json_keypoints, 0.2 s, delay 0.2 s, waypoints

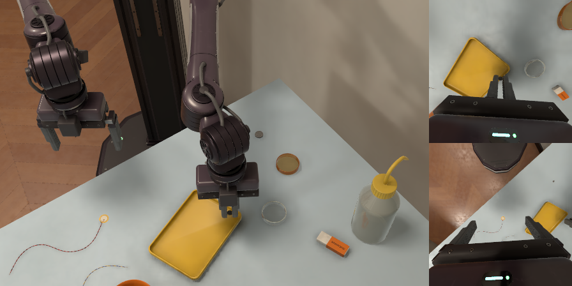R 479 -31 173, 0 0 -100, 0 100 0, 110. L 557 238 56, 7 0 -100, -6 100 0, 9. Camera 1095 284 987, -60 -7 -80, -4 100 -6
{"right": {"points": [479.1, -30.4, 292.7, 478.9, -95.6, 172.8, 478.9, 34.4, 172.6]}, "left": {"points": [548.9, 238.0, 175.5, 555.8, 252.9, 55.8, 557.7, 223.6, 55.8]}}

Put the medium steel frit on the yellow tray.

{"right": {"points": [478.7, -30.3, 293.1, 478.6, -95.4, 173.1, 478.6, 34.6, 173.0]}, "left": {"points": [560.1, 188.8, 155.5, 568.2, 202.9, 35.7, 569.1, 174.2, 35.8]}}
